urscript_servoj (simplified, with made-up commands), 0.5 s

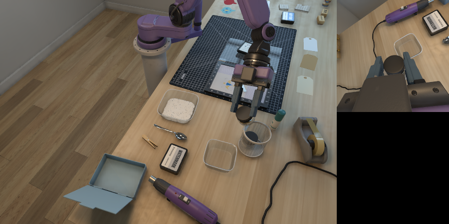R joints -55 36 24 116 -79 41 144, 519 116 184, 58 -48 -66, -78 -56 -27, 44. Camera 818 -189 683, -59 17 -79, 34 94 -6
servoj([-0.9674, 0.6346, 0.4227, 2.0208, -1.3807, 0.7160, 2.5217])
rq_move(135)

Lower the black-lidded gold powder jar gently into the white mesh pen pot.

servoj([-0.9487, 0.4573, 0.6748, 1.8466, -1.5095, 1.0171, 2.4920])
rq_move(162)
